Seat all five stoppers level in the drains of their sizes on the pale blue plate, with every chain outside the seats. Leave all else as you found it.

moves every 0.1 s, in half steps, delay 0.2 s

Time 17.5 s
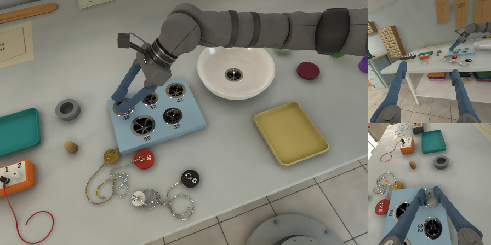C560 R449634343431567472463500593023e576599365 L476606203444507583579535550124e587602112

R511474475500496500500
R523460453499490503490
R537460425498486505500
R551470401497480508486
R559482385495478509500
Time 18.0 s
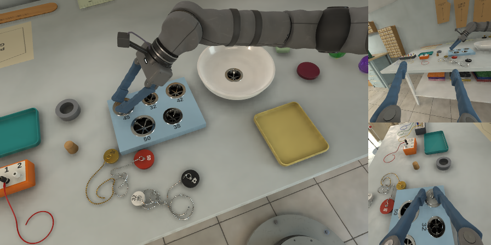C560 R451630339432567471460500592013e578599367 L476606203444507583579535550124e587602112

R562490377493476510500
R564500376492476508500e530538489
R562506377492476508500
R555516386492476508500
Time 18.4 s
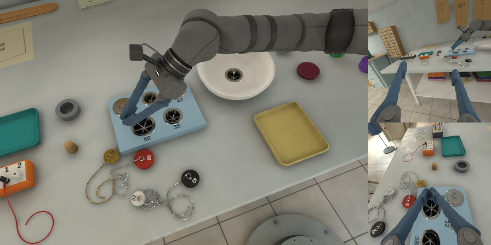C560 R460627321432563461450500587000e584604367 L476606203444507583579535550124e587602112

R547526403494480507500
R535532430495486504500
R523530457497490503500
R511520480
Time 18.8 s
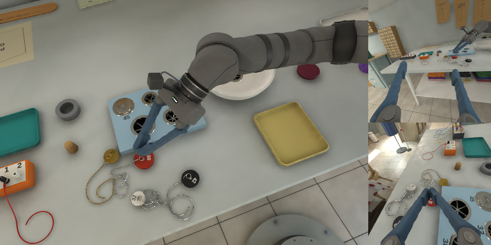C560 R468630304435559452440500580000e587609364 L476606203444507583579535550124e587602112

R505512491
hold
hold
hold
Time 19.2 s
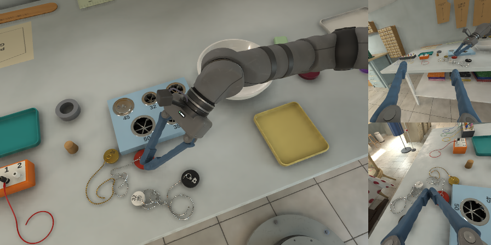C560 R470633300436558449438500578000e588611363 L476606203444507583579535550124e587602112

R494512511
R489520520
R488524523
R490522517
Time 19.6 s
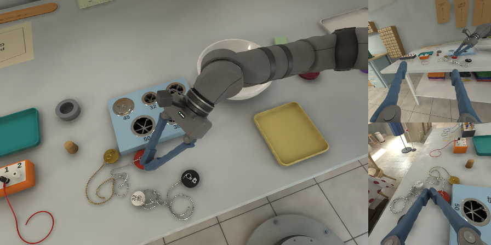C560 R470635301436558449438500578000e588611363 L476606203444507583579535550124e587602112

R494518511
R498516505
R501512497
R506508493
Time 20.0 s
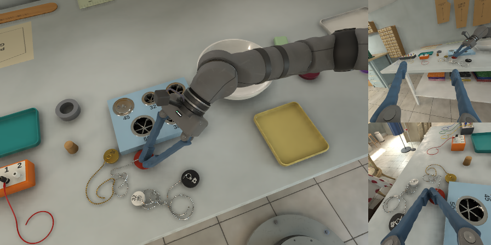C560 R468638303436557449437500578000e589612363 L476606203444507583579535550124e587602112

R509508485
R514508477
R518508470
R517508469
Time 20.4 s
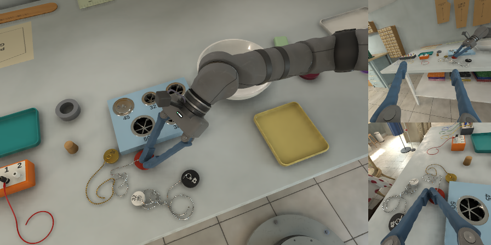C560 R469638302436557449438499578000e589612362 L476606203444507583579535550124e587602112

R516508471
R514508477
R511502484
R507496490499500498510
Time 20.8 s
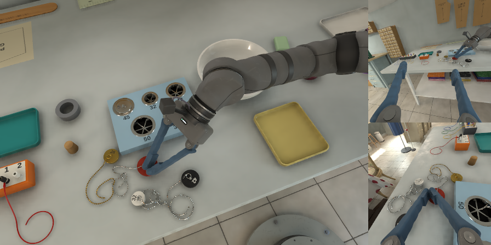C560 R471638298436557449438499578000e590613362 L476606203444507583579535550124e587602112

R502486495499502498500
R498478501499504498540
R489470509502512499540
R483472516502520499540
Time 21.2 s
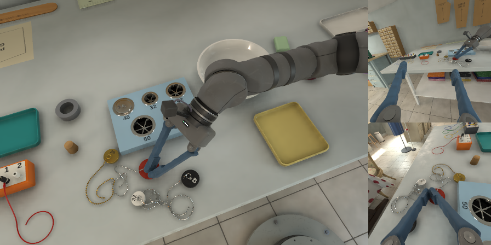C560 R472636297436558450438500579004e590613362 L476606203444507583579535550124e587602112

R481478517502522499537
R483488516501518497500
R488494512500512500500
R493498505500506500500
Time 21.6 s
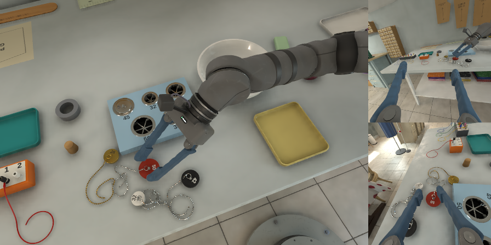C560 R469633300431559457447500585040e588613361 L476606203444507583579535550124e587602112

hold
hold
R500500500
hold
hold
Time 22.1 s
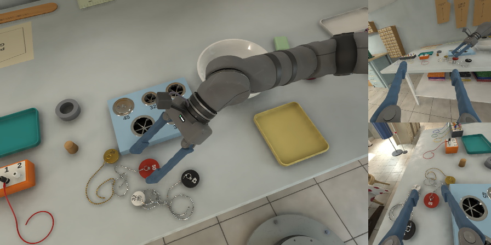C560 R468632300430559459449500586065e588613361 L476606203444507583579535550124e587602112

hold
R501514502
R501528502
R501536502
R500532500
R500522500
R502514499
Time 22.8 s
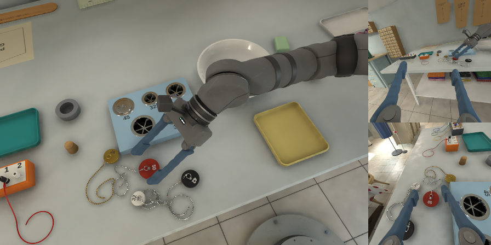C560 R468636301430559459449500586065e589614360 L476606203444507583579535550124e587602112

hold
hold
hold
R500500500500500500472
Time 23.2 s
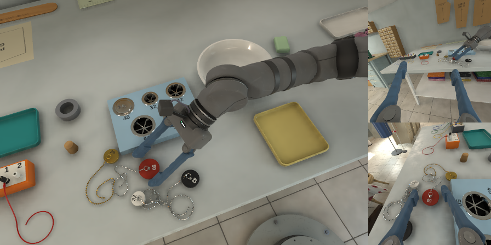C560 R469639300430559459449500586065e590615359 L476606203444507583579535550124e587602112

hold
hold
hold
hold
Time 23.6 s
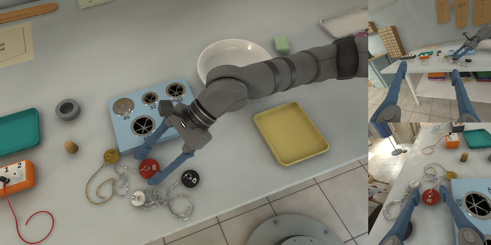C560 R469639300430559459449500586048e590615359 L476606203444507583579535550124e587602112

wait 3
R501488502
R500474504
R499452513500494500500
R499436527500488500500
